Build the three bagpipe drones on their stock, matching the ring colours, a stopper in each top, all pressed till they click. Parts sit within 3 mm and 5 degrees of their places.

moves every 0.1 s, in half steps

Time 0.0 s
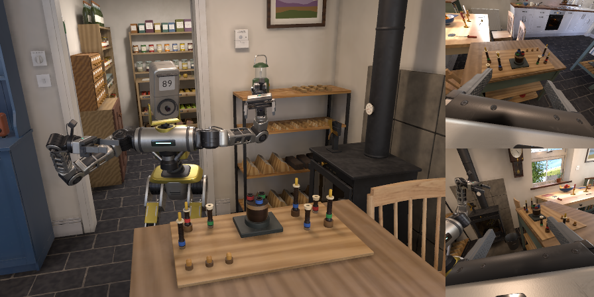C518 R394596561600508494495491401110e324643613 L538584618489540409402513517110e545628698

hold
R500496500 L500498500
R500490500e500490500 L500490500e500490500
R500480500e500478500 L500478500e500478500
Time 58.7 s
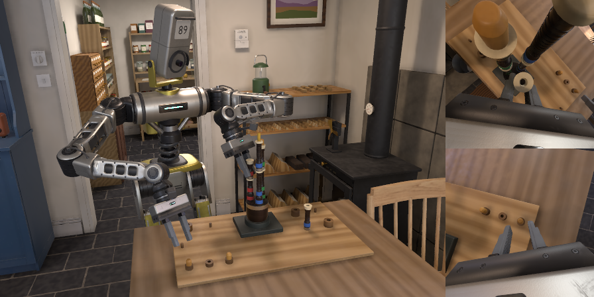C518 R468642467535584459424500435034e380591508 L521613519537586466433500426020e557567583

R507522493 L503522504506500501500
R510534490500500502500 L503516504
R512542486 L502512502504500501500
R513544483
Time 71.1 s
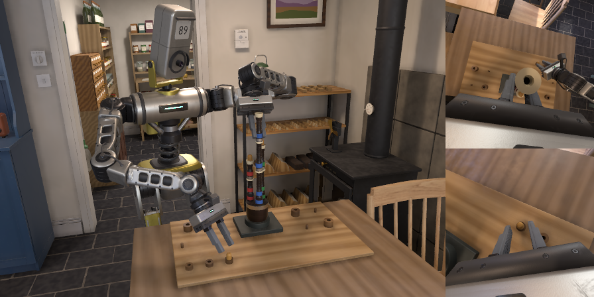C518 R500651470547579461437500423034e405597510 L527578511509585448402499482019e562552597

R516530489
R510520490
R505510495 L500510500
R502504498
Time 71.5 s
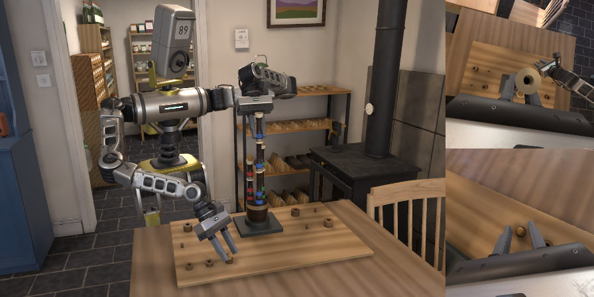C518 R502655468548579461437500422034e409599512 L527578511509585448402499482019e562552596

hold
R500500500500500500466 L500510500502500502512
hold
hold
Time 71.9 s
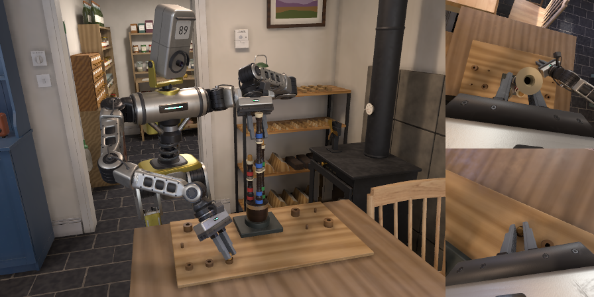C518 R502655468548579461437500422014e409599512 L527578512509585448402499482031e562552596

hold
hold
hold
R502486500 L499488506
R502470500 L499472514
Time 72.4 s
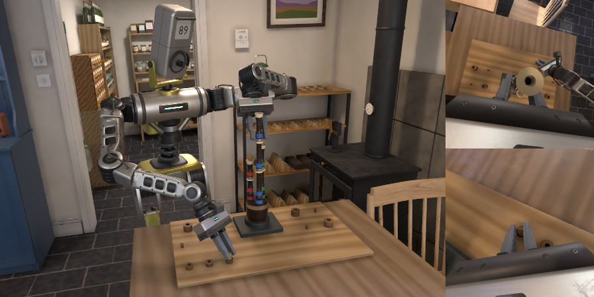C518 R502655468548579461437500422014e408598512 L527578512508585449402499482031e562552597

R501450504 L497454529
R504436509500498500500 L501442540500498500514
R508420523500496500500 L522444557500490500500
R515410536500492500500 L547454571502482500500e512480557
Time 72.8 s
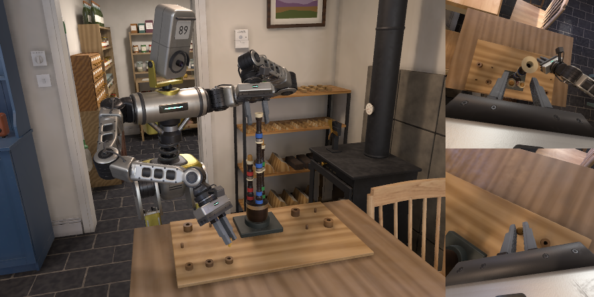C518 R503641470548579462438500422014e407593509 L528567520510585449402499479045e563548602

R516404544500492502500 L567468578504474499500
R516400544500492502500 L574480576504472499500
R518400544500490500500e510452488 L569488567502474502500
R518400544500490500500e512448490 L559492557502478502500
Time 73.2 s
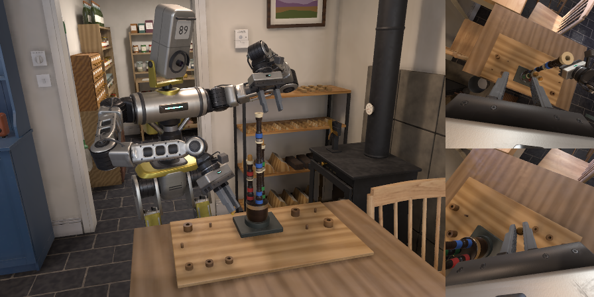C518 R507620480550579465443500418014e407584506 L543562536519586453408499461045e566548616

R518400544502492500500 L542494539502484500500
R518400544502492500500 L527496526502490500500
R516400544500490500500 L512498512502494500500
R516400544500490500500
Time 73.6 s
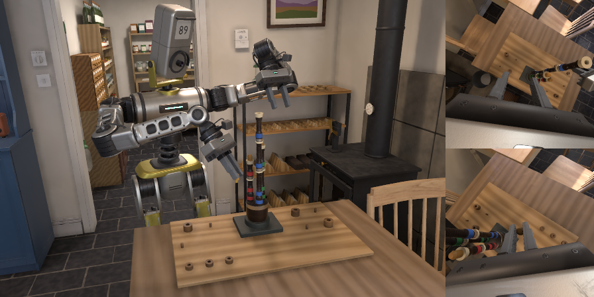C518 R510598490553579469449500414014e411573505 L549561543523587456412499453045e567549622

R518400544500492500500
R518400544500492500500
R518400544500492500500
R518400544500492500500
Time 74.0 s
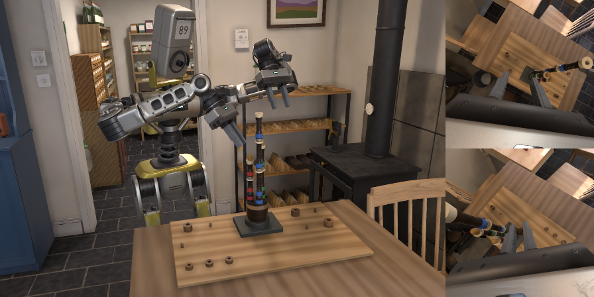C518 R514576499554579472454500411014e418561507 L549561543523587456412500452045e567549622

R518400544500490500500
R522400543500490500500
R530404541500490500500
R539414538500490500500
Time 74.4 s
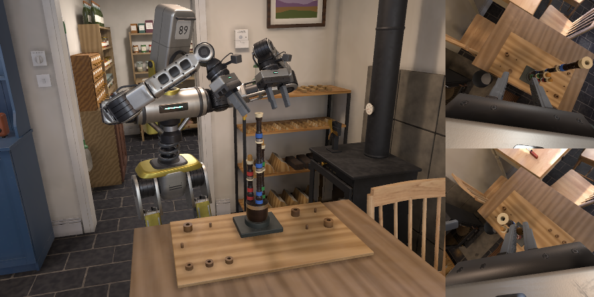C518 R518554509556579476461500408014e426547513 L549561543523587456412500452045e567549621

R549444522500492498500
R554478507500494498500
R540506499
R522516498
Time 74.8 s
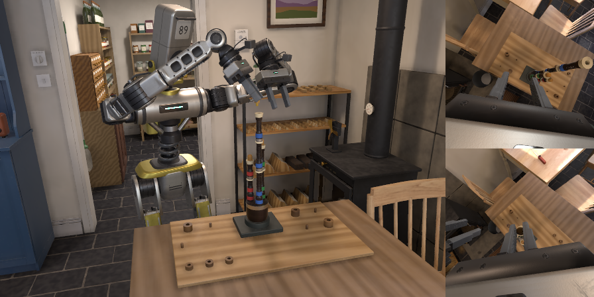C518 R528548512557579479465500406014e435542520 L549561543523587456412500452045e567549621

R508514499
R502508498500498500500
hold
hold
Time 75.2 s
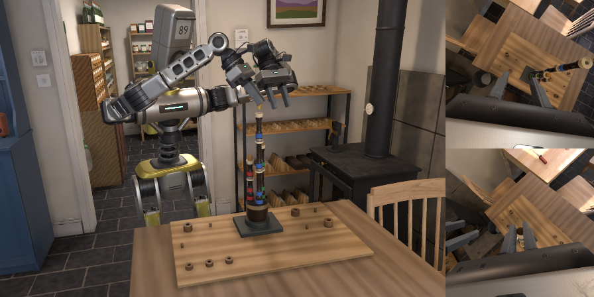C518 R529550511558579479466500406014e435543520 L549561543523587456412500452045e567549621

hold
R498508502500500498500
R499518504
R498522502
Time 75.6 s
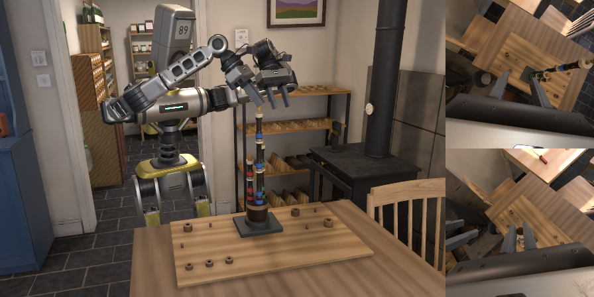C518 R529552512558579479466500406014e435544519 L549561543523587456412500452045e567549621

R500520500
R500522500
R502524500
R502522500500500502500
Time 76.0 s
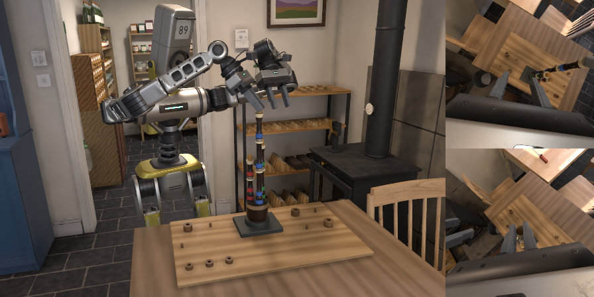C518 R529555512559578479466500406014e434547518 L549561543523587456412500452045e567549621

R502528498503500506500
R504528497
hold
hold
R504520497
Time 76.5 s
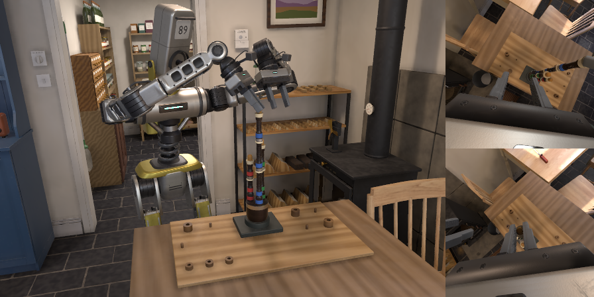C518 R529556512559578479466500406014e434547517 L549561543523587456412500452045e567549622

R502512498501500504500
R502508498500500502500
R500504500500500500513
hold
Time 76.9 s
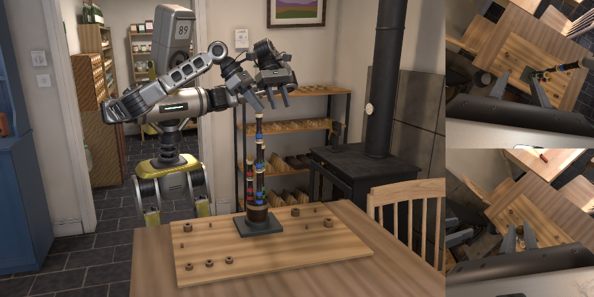C518 R529556512559578479466500406027e433547517 L549561543523587456412500452045e567549621

hold
hold
R500496500
R494490501
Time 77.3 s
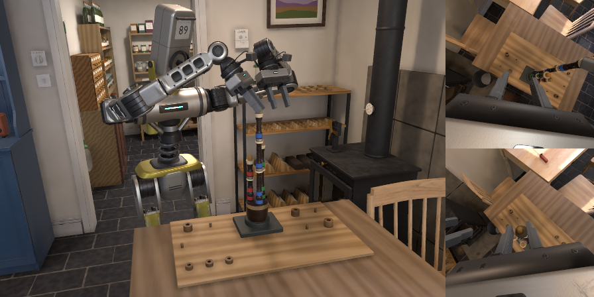C518 R529556512559578479466500406027e433547517 L549561543523587456412500452045e567549621

R487480504
R475464508 L500500500
R464454515500500500518
R451452523
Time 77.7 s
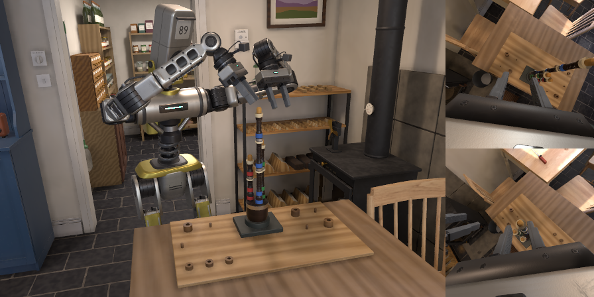C518 R523548514559578479466500406045e431543517 L549561543523587456412500452045e567549621

R440456529
R440470531
R449486531
R464496525
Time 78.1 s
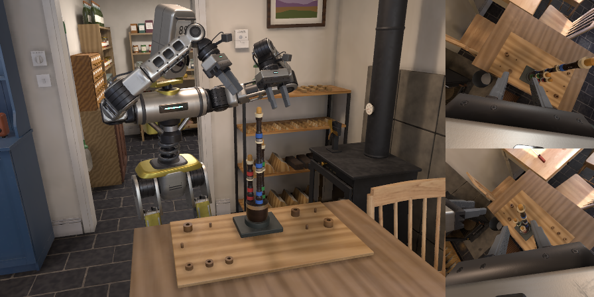C518 R511542521559578479466500406045e423541514 L549561543523587456412500452045e567549621

R476498514
R487500506
hold
hold
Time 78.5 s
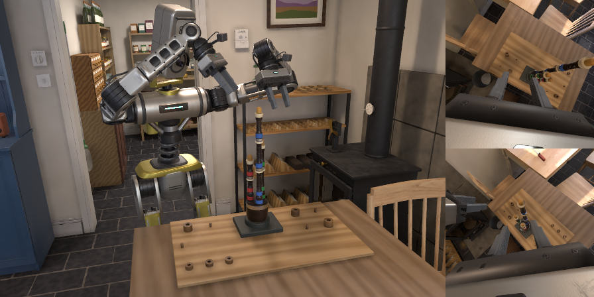C518 R508542522559578479466500406045e421541513 L549561543523587456412500452045e567549621

hold
hold
hold
hold
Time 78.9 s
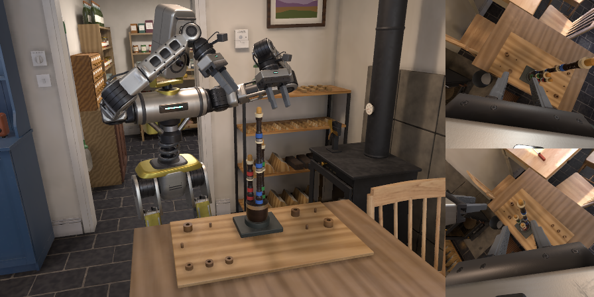C518 R509542522559578479466500406045e421541513 L549561543523587456412500452045e567549621

hold
hold
hold
hold
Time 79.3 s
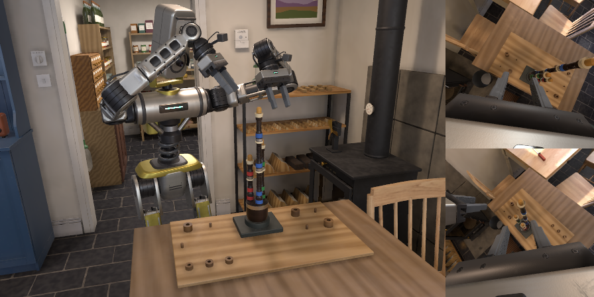C518 R509542522559578479466500406045e421541513 L549561543523587456412500452045e567549621

done
